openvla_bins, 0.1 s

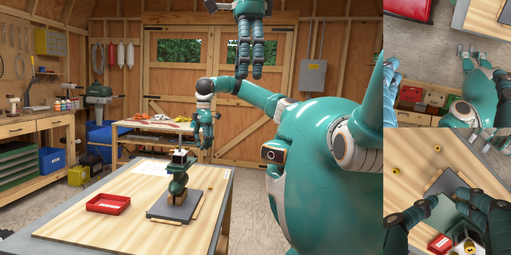R 40 71 1117, -5 98 18, 52 17 -84, 23, tips 0 -21 146, 12 20 147, -12 20 147. L 100 -107 532, -5 98 17, 3 -17 99, 126, tips 0 75 145, 12 -74 147, -12 -74 147. Base. Camera 485, 5 -98 -17

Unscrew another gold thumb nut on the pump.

118 118 113 127 149 133 48 128 128 128 128 128 128 128 128 128 128 128 128 128 128 128 255 128 128 128 128 128 128 128 128 128 128 128 128
